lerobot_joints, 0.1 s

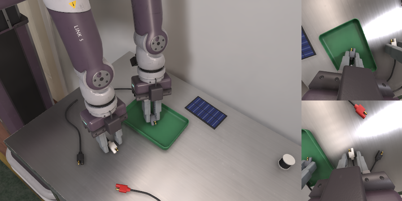R joints -21 63 22 83 -50 7 84, 470 -52 866, 17 -4 -99, -24 -97 0, 31. L joints -11 56 36 73 77 7 -100, 501 82 872, 22 -15 -96, -57 -82 0, 18. Torso joints 866. Camera 723 -283 1427, -35 55 -76, 79 60 7
{"right_j1.pos": -21.4, "right_j2.pos": 62.8, "right_j3.pos": 21.5, "right_j4.pos": 82.6, "right_j5.pos": -49.5, "right_j6.pos": 7.3, "right_j7.pos": 83.9, "right_grip.pos": 33, "left_j1.pos": -10.5, "left_j2.pos": 55.8, "left_j3.pos": 35.8, "left_j4.pos": 72.6, "left_j5.pos": 77.0, "left_j6.pos": 6.5, "left_j7.pos": -100.4, "left_grip.pos": 19, "t1.pos": 865.8}

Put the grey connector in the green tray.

{"right_j1.pos": -21.4, "right_j2.pos": 62.8, "right_j3.pos": 21.4, "right_j4.pos": 82.7, "right_j5.pos": -49.4, "right_j6.pos": 7.3, "right_j7.pos": 83.8, "right_grip.pos": 45, "left_j1.pos": -10.5, "left_j2.pos": 55.8, "left_j3.pos": 35.6, "left_j4.pos": 72.7, "left_j5.pos": 76.9, "left_j6.pos": 6.5, "left_j7.pos": -100.4, "left_grip.pos": 44, "t1.pos": 865.8}
